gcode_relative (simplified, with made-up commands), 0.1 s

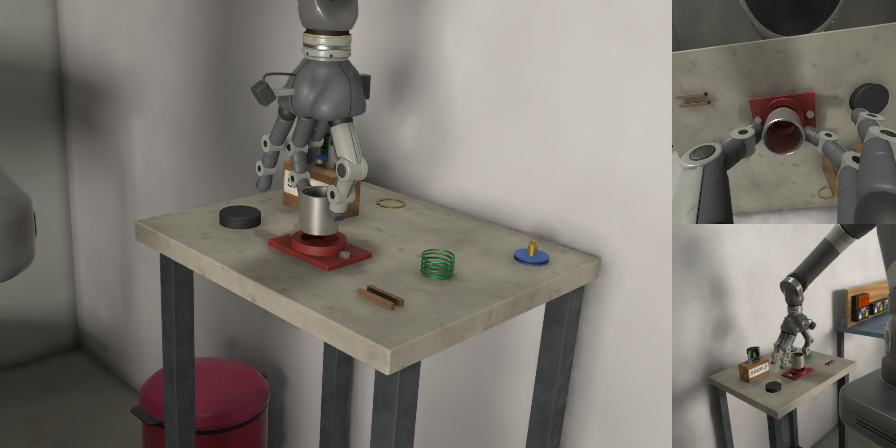R 531 -16 880, 0 0 -100, 0 100 0, 50, tips 0 -38 176, 30 96 176, 0 35 178, -30 96 176. Base. Camera -20 -857 1187, 54 78 -33, 83 -55 4

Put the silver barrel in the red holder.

G91 G1 X0.1 Y-0.1 Z-2.6 A0.0 B0.0 C0.0 S35.2
